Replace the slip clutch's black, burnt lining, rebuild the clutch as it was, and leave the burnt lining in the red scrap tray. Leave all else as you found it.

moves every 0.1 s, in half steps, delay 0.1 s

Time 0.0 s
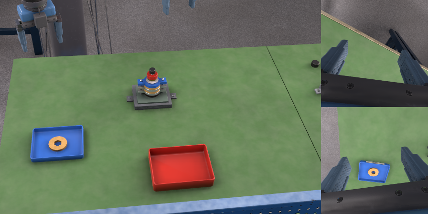C545 R422710525500600500590500544094e394675596 L527728605500600500590500545094e484685671

hold
B501501501
B505502502
B509504504
B514506505
B518508507
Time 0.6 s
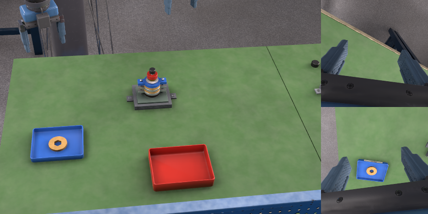C545 R425710524500600500589500545094e396675595 L529727605501600500589500545094e486685670

B522509509
B525511511
B528513512
B530513513
B531514513
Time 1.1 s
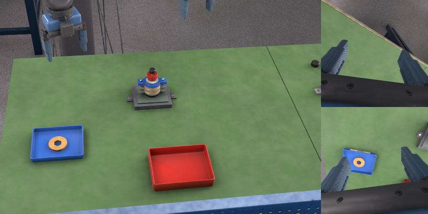C545 R444710514500600500587500549094e410675585 L544728599500600500587500549094e497685664

B533515514
B534515514
B534515515
L500500500 B533515515
B532515514
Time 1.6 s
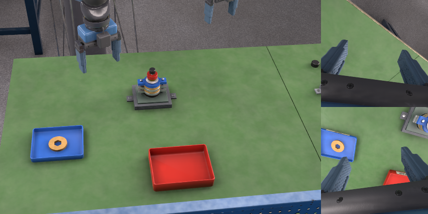C545 R469710503500600500584500554094e431675572 L564728594500600500584500554094e513685655

B531514513
B529513512
B526511511
B522510510
B519508508
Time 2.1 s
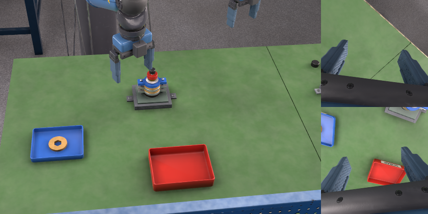C545 R491711495500600500582500558094e451675562 L582728590500600500582500558094e529685649

B515506506
B511505504
B506503503
hold
hold
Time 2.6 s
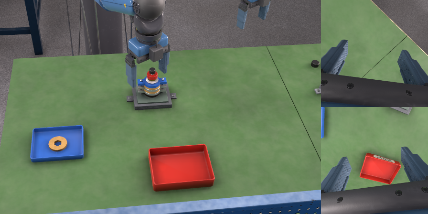C545 R500711492500600500581500559094e460675557 L589728588500600500581500559094e536685646

hold
hold
hold
hold
R500508503497488497460 L487500493500502500500
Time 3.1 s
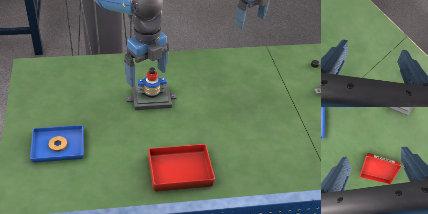C545 R499710492500600500581500559094e460675557 L589728589500600500581500559094e535685646

R496516510493474493460 L470500485500506500500
R492530520487452487460 L444500474500510500500
R489542528484430479460 L422500463500512500500
R489550534485418475460 L410502458500514500500
R491554538487412471460 L409502453500516500500
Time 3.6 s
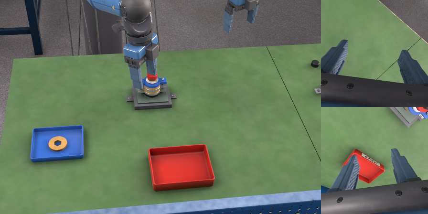C545 R498718497514599493547499588054e453680566 L575728581501600500585499552094e532685647

R492556540492408468460 L412502453499516501500
R492558543499408466460 L412502453499514501500
R491560544507410467460 L410502452500514500500
R488564544509410470500 L410502452501516501500
R486564540512416473500 L409502453500516503500
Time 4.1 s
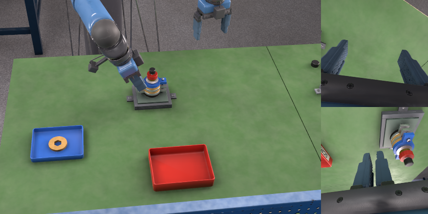C545 R496735509542589518463499593004e445684574 L549729569501600500592499539094e528685645

R488560536514428477500 L409502453499516501500
R489542526511448486500 L410502452499516501500
R492524514507468493500 L410502455499516501500
R496510507503484497500 L410500455500516500500
R499502504 L410500455500514500500
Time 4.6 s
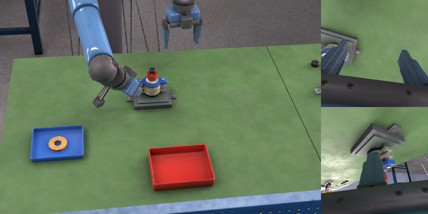C545 R493747516538579548422500562000e447680562 L524730556501600500597499524094e525684636

R499500501500500500500 L412502456500514503500
L417502459500514503500
L440500467499510501500
L463500481499506501500
L483500492
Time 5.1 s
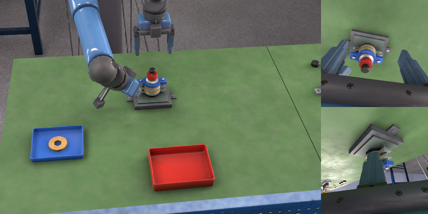C545 R493747516538579549421500562000e448679561 L503730545501600500599499513094e518679624

L496498499500502500500
hold
hold
R504510504 L503500486499500501460
R509522511 L505500466499500501460
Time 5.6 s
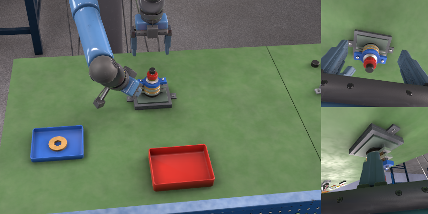C545 R493748516538579548421500562000e448679561 L502730544500600500599500512094e517679622

R513532518 L508500446500500500460
R517538520 L507502435
R513532515 L506516448500500500460
R506522508 L505530469500498500467
R501516504 L501530487
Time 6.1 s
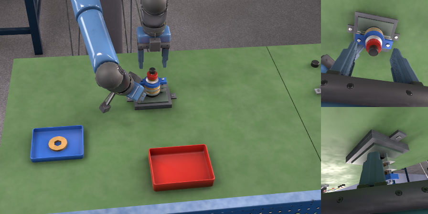C545 R496756520538579549421500562000e449679561 L504733530500600501599500512055e516672610

R501514501 L499524499
L500512503
R501508501499502501500
hold
L500502497500500500460
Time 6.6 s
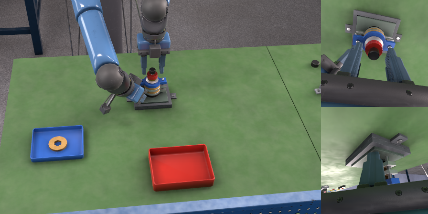C545 R497758521538579548422500562000e449679560 L504737530500600500599500512044e516671608

R500508503500500500500 L500502497500500500460
L501500499500500500460
hold
L500500500500500500464
hold
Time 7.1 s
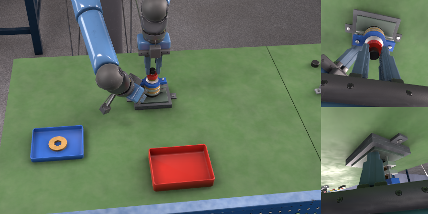C545 R497758521538579548422500562000e449679561 L504737530500600500599500512019e516671608

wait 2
L501498499
L501494499
L501488499
L501480499
L501472499
L501466499
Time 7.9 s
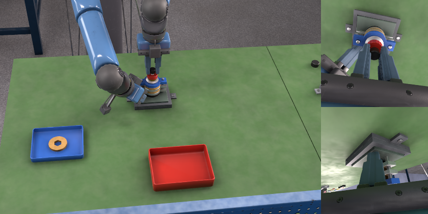C545 R497758521538578549422500562000e449679561 L504736529500600500599500512019e516671608

L501482499
L500494497
hold
hold
hold
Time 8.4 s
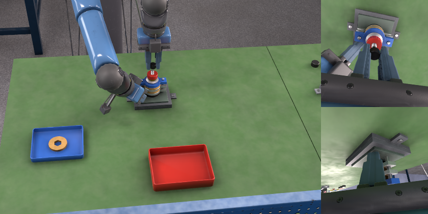C545 R497758521538579548422500562000e449679561 L504732530500600500599500512019e516671608

hold
R496494496500500500530 L513500507
R490478487499504501500 L529500519500498500500
R488458480496518504500 L551502536500494500500
R488446478492536509540 L572504553500492500500
R491450480488562516540 L577514561500492500500
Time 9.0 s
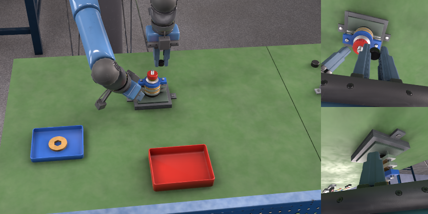C545 R495752517541581542428500570000e447681564 L512732535500600500599500515019e519675613

R496458485485584524540 L577526561500492500500
R496462487489594528540 L576538557500492500500
R496464487493596530540 L574548553501492499500
R493466487499598533540 L573554551501492499500
R493466490505596530530 L570556548500492500500
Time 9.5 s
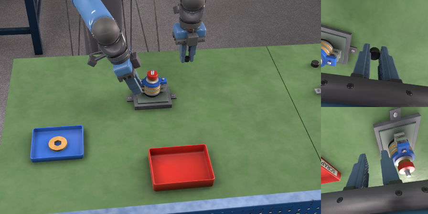C545 R493740513535594500503499600033e441686585 L534742551500600500597500523019e526682629

R493468496509596525500 L566560547499494499500
R496472504512598522500 L557564542499494499500
R504482513512600514500 L539566529
R510490518510602507500 L521564515501498499500
R513494521509602503500 L509546506
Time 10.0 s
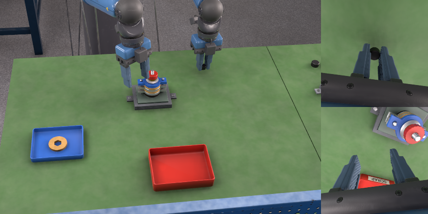C545 R492733514507599489583500556056e443686586 L549760562500600500596500528019e529684637

R516498524507602501500 L501526501
R516500527507600501500 L500512500
R517498528507600498500
R520498528506602497500
R522498527506602497500
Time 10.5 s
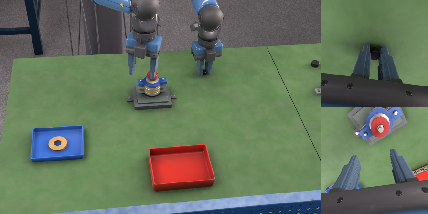C545 R497732521497600494593500463056e446685584 L549765562500600500596500528019e530683636

R522498527504602496500
R520500525503600494500
R519506524503594494500
R517516522503582494500
R510532515501556496500
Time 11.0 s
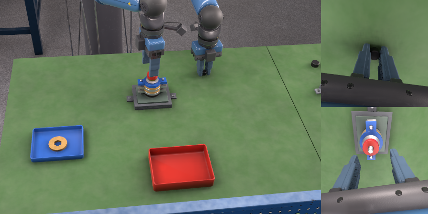C545 R503733528499600500525500403056e448685584 L549765562500600500596500528019e530683636

R504542507500530497500
R503536503500512500500
R503522500
R501510499
hold
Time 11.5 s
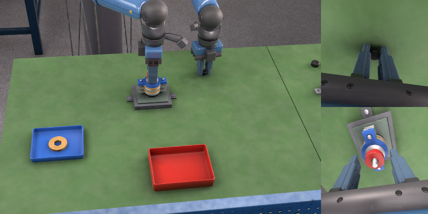C545 R504741529499600500504500400056e447685585 L549765562500600500596500528019e530683636

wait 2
R500498500500500500460 L500502500500500500521
R500500500500500500460
R500500500500500500460
hold
R500500500500500500460
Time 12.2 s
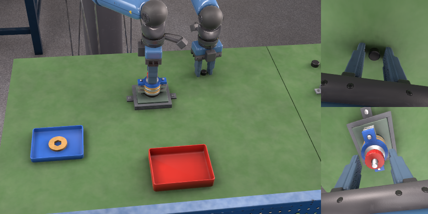C545 R504742529500600500504500400045e447686585 L549765562500600500596500528040e530683636

R500500500500500500462
hold
hold
R500500500500476500500 L499492501
R503500500500434500500 L499480501
R503500500501404499500 L500464500500510500500
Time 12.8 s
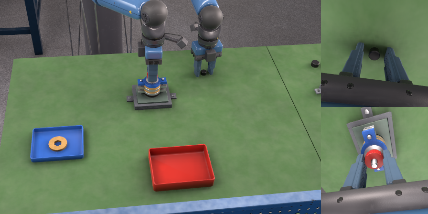C545 R504742529499600500510500401033e447685585 L549765562500600500596500528040e530684636

R500500500501396499500 L500448500500526500500
R500500500500394500500 L499446499500550500500
R500500500500392500500 L499456499500574500500
R500500500500394500500 L499464499500588500500
R500500500500396500500 L497466500500592500500
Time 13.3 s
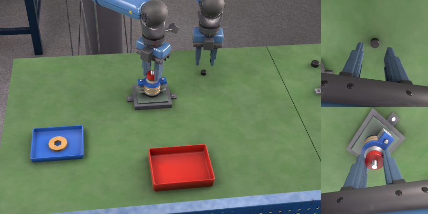C545 R504742529500600500588500452032e447685585 L549752562500600500600500491040e529684639

R501500499500396500500 L497466500500592500500
R501500499499398499500 L499466499500592500500
R501500499500398500500 L499466499500594500500
R501500499500396500500 L499468499500592500500
R501500499499396499500 L500472500500580500500
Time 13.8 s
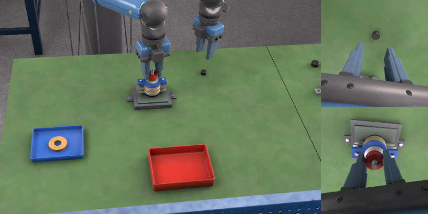C545 R504742529500600500588500547032e447685585 L548743562500600499555499417040e529684640

R501500499500396500500 L500480500500558500500
R503500500500396500500 L500488500500534500500
R503500500499396499500
R503500500501396499500
R503500500501396499500 L501500499500500500500
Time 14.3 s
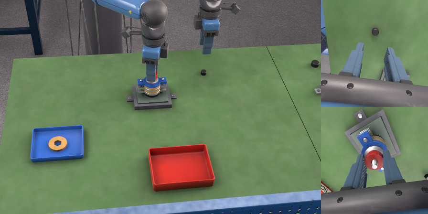C545 R504741529500600500508500600032e447685585 L548738562500600499512499401040e529684640

R503500500500396500500
R503500500500396500500
R501500501501398499500
R501500501500398500500
R503500503500396500500
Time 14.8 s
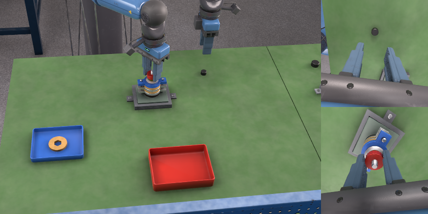C545 R504741529500600500420500561032e447685585 L548738562500600499512499401040e529684639

R503500503501396499500
R501500501500396500500
R500500503500396500500
R500500503500420500510
R500500503500462500500
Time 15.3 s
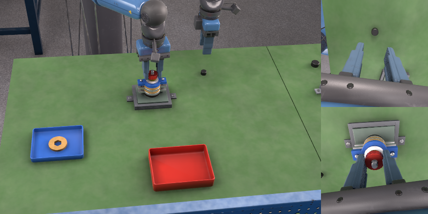C545 R504741529500600500406500466032e447686585 L548738562500600499512499401040e529684639

hold
hold
hold
hold
hold
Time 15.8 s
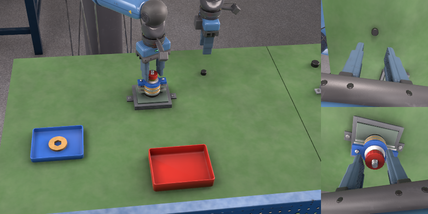C545 R504741529500600500413500451042e447686585 L548738562500600499512499401040e529684639

hold
hold
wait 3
R500500500500544500500
R499500499500588500500
R499498499500602500500
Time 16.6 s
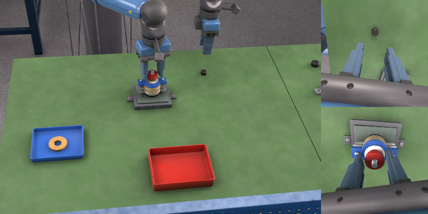C545 R504742529500600500404500472042e447686585 L548738562500600499512499401040e529684639

R500498500500604500500
R501500501500604500500
R499500501501604499500
R500500500501604499500
R500500500500602500500
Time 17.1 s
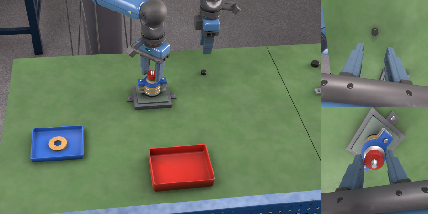C545 R504741529501600500425500566042e447686585 L548738562500600499512499401040e529684639

R500500500500602500500
R500498500500604500500
R500498500501604501500
R500500500500602500500
R499500501500602500500
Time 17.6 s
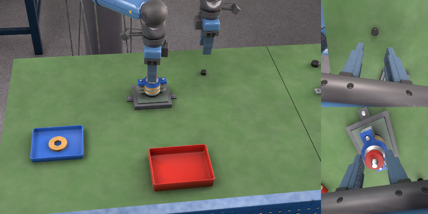C545 R504741529500600500514500599042e447685585 L548738562500600499512499401040e529684639

R499500501500604500500
R500500500500604500500
R500500500500602500500
R500498500500602500500
R500498500500604500500
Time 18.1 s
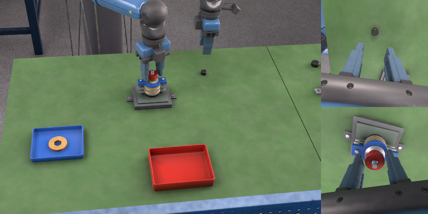C545 R504742529500600500591500542042e447685585 L548738562500600499512499401040e529684639

R500500500500604500500
R500500500499604499500
R500500500499602499500
R500500500501602499500
R500498500501604499500
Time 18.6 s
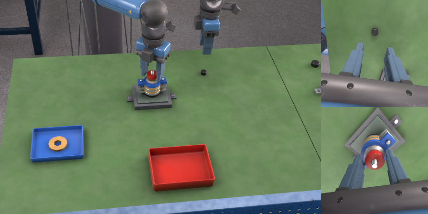C545 R504742529500600500585500447042e447686585 L548738562500600499512499401040e529684639

R500498500500604500500
R500500503500602500500
R500500503500596500500
R500500500500560500500
hold
